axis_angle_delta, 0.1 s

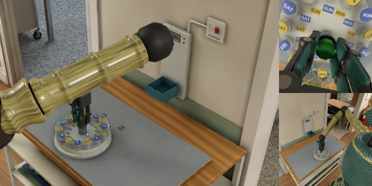R 576 -63 123, 0 0 -100, -12 -99 0, 30. Base. Camera -396 -1066 1243, 66 48 -58, 60 -80 2

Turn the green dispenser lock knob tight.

position: 0.0 0.0 0.0; rotation: 0.00 0.00 -1.00 26.0; gripper: 2.2
base: 0.0 0.0 0.0
